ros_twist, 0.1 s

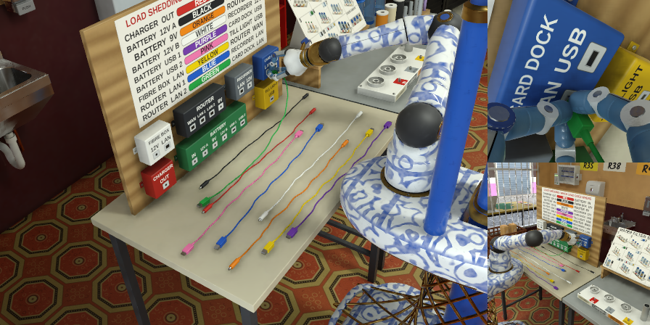R 634 -189 189, 88 0 -47, -47 7 -88, 5, tips 0 -5 140, 12 2 144, -13 4 144. Base. Camera -273 1089 975, 52 -61 -60, -80 -60 -8

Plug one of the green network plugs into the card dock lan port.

twist: {linear: {x: 0.012, y: 0.002, z: -0.002}, angular: {x: 0.00, y: 0.00, z: 0.00}}
gripper: {position: 0.017}
thumb: {thumb_x: 0.000, thumb_y: 0.011, thumb_z: -0.010}
index: {index_x: -0.016, index_y: -0.011, index_z: -0.021}
middle: {middle_x: 0.016, middle_y: -0.007, middle_z: -0.017}
cmd_vel: {linear: {x: 0.000, y: 0.000}, angular: {z: 0.00}}
